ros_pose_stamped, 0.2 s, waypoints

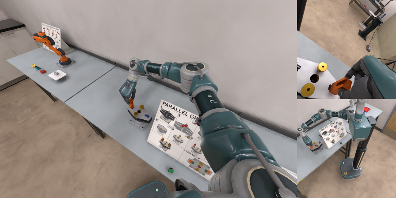R 579 -84 978, 0 3 -100, -56 83 2, 9, tips 15 29 124, 15 62 125, 7 45 63, -10 43 56, -22 42 51. Base. Camera 127 -31 1517, 60 -23 -76, -36 -93 0
pose: {position: {x: 0.5788, y: -0.0837, z: 0.9776}, orientation: {x: -0.294, y: 0.956, z: 0.012, w: 0.006}}
gripper: {position: 0.0087}
thumb: {thumb_x: 0.0152, thumb_y: 0.0295, thumb_z: 0.1239}
index: {index_x: 0.0154, index_y: 0.0617, index_z: 0.1255}
middle: {middle_x: 0.0068, middle_y: 0.0446, middle_z: 0.0632}
ring: {ring_x: -0.0105, ring_y: 0.0428, ring_z: 0.0562}
little: {little_x: -0.0221, little_y: 0.0420, little_z: 0.0509}
base: {forward: 0.0000, left: 0.0000, turn_left: 0.000}

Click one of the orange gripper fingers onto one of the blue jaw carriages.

pose: {position: {x: 0.5794, y: -0.0841, z: 0.9803}, orientation: {x: -0.294, y: 0.956, z: 0.012, w: 0.006}}
gripper: {position: 0.0000}
thumb: {thumb_x: 0.0189, thumb_y: 0.0621, thumb_z: 0.1099}
index: {index_x: 0.0223, index_y: 0.0287, index_z: 0.1094}
ring: {ring_x: -0.0106, ring_y: 0.0430, ring_z: 0.0561}
little: {little_x: -0.0217, little_y: 0.0421, little_z: 0.0509}
base: {forward: -0.0001, left: 0.0003, turn_left: 0.000}
